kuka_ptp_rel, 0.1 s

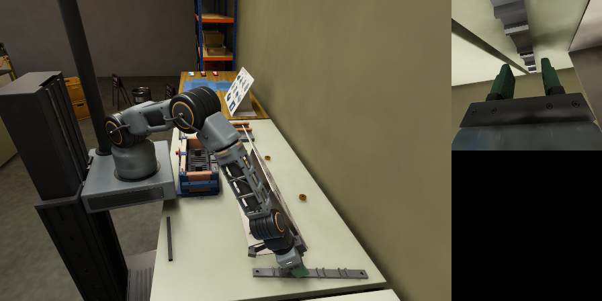R joints 50 60 86 77 18 75, 490 -419 55, 54 -16 -82, 29 96 0, 46. Torso joints 579. Base. Camera 161 -771 682, 24 82 -51, 96 -27 2

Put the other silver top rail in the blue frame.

PTP_REL {A1 0.01, A2 1.11, A3 -0.54, A4 1.72, A5 -0.09, A6 -1.82}
